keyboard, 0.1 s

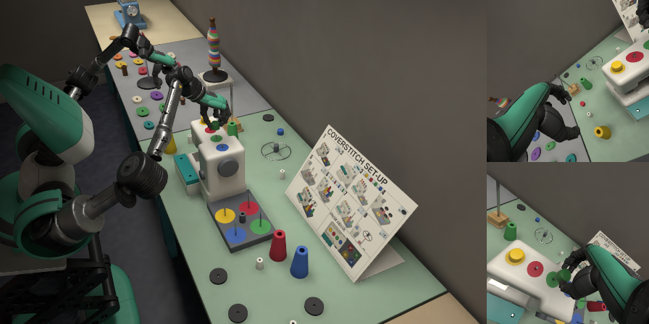R -95 718 1085, 1 100 0, 91 -1 41, 21, tips 15 27 124, 24 64 126, 6 63 125, -10 43 56, -22 42 51. L -281 693 1308, -1 100 1, -91 -1 -41, 56, tips 15 -11 125, 24 -82 126, 7 -83 126, -10 -40 66, -22 -39 60. Base. Camera 1008, 0 63 77, 100 0 0

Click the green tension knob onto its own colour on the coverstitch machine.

R> f3 x15
